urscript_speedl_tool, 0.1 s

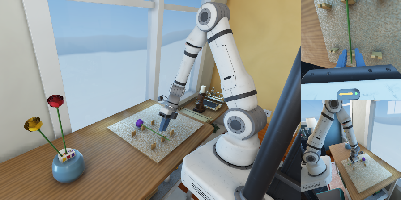R 90 545 781, -29 92 -25, 61 38 70, 21. Camera 616, 2 43 90, 100 -4 0

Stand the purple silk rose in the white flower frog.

speedl(in_tool([0.004, 0.003, 0.019, 0.00, 0.00, 0.00]), a=5)
rq_move(206)
